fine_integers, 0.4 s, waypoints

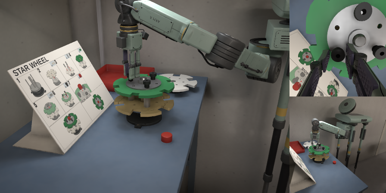R 710 229 1043, 0 0 -100, -85 53 0, 33. Base. Camera 371 1198 1380, 26 -88 -39, -96 -28 -1
71040,22921,104319,-15144,27483,15,3304,0,0,0

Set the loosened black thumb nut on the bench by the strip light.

70978,22900,104456,-1894,31317,-20,1907,1,1,0
